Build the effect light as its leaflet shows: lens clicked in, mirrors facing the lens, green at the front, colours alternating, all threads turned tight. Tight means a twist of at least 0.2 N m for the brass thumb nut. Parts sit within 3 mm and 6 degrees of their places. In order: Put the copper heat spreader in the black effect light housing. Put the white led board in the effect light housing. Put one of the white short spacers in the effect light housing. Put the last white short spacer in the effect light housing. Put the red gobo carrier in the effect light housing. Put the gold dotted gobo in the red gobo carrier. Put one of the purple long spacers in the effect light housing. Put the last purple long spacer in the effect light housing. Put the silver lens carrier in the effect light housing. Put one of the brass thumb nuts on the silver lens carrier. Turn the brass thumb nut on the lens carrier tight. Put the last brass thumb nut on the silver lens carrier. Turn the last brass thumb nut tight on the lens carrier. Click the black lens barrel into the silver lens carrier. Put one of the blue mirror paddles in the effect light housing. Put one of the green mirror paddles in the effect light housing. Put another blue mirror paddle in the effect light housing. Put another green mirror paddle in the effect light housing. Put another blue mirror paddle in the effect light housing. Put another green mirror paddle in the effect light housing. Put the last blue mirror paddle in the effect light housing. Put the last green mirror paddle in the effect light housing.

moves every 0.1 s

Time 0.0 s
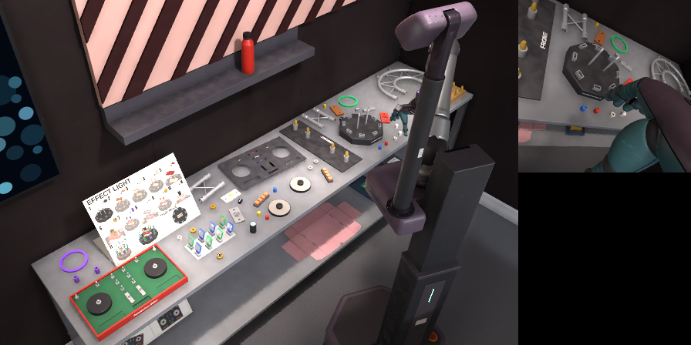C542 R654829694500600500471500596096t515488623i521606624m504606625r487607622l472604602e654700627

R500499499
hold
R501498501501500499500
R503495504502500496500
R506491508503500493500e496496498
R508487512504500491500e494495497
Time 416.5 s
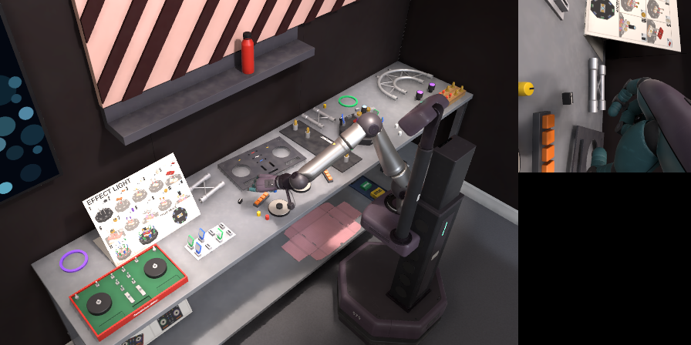C542 R501872641476572565403486481026t516518607i516575607m507543574r491540566l479539559e607788641

B501432500
B501430500
B501428500
B501427500
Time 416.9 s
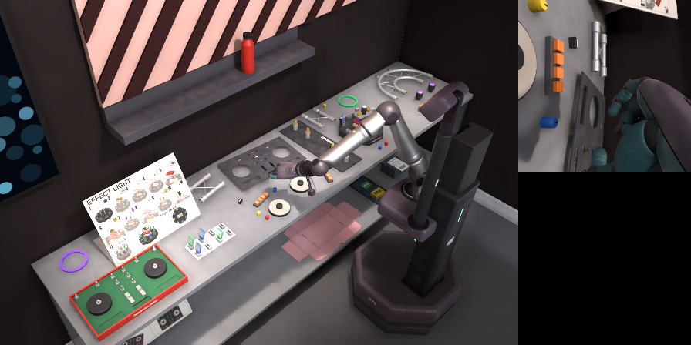C542 R524872661476572565403486481026t516518607i516575607m507543574r491540566l479539559e629788661

B501425499
B501425499
B502425500
B502425500
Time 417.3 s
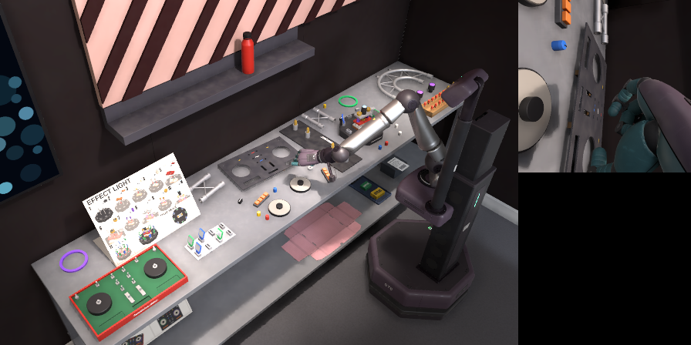C542 R548872683476572565403486481026t516518607i516575607m507543574r491540566l479539559e653788683

B501425500
B501427500
B501429500
B501431499
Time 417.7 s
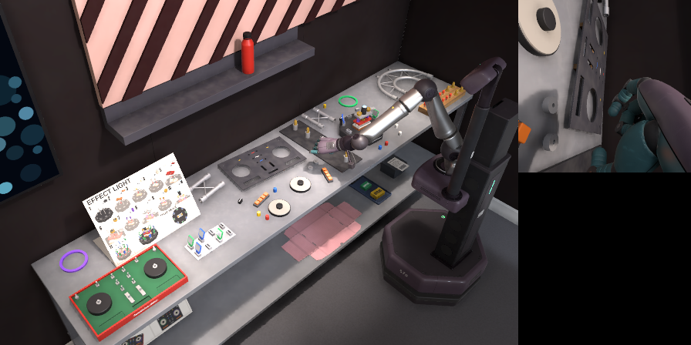C542 R571872704477572565403486481026t516518607i516575607m507543574r491540566l479539559e676788703

B501433499
B501436500
B501440500
B501444500
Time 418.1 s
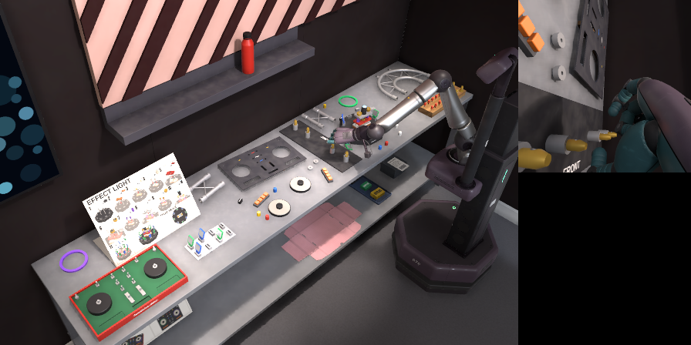C542 R591872722477572565403486481026t516518607i516575607m507543574r491540566l479539559e697788722

B501448500
B501453500
B500458500
B500463500
